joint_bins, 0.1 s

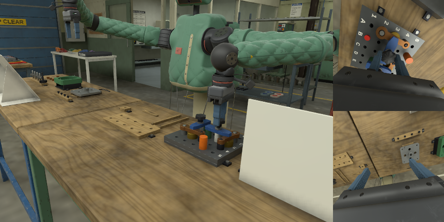R joints 106 48 -85 104 -76 104 -122, 736 -229 362, 0 0 -100, 0 -100 0, 110. L joints 53 91 -56 114 89 -86 129, 581 625 104, 0 -1 -100, 96 27 0, 36. Torso joints 670. Base. Camera 1212 1095 382, -61 -73 -31, -77 64 1

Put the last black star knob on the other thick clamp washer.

128 128 128 128 128 128 128 255 127 128 129 127 129 127 91 60 128 128 128 128
